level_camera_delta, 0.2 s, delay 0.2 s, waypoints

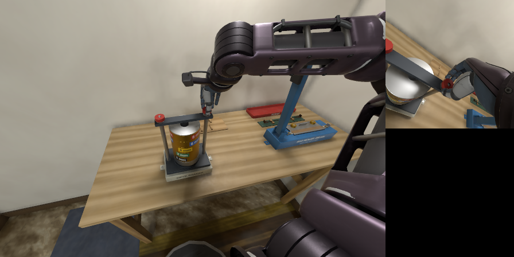R 41 224 340, -2 100 1, -12 -1 99, 23, tips 11 22 104, 18 57 106, 3 59 105, -10 52 102, -23 54 92. Base. Head -20 42. Camera 501, 0 67 74, 100 0 0

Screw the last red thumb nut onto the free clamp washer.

R499500502501547500486t503512497i500492498m501494499r500500500l500500500 B500500499 E502500
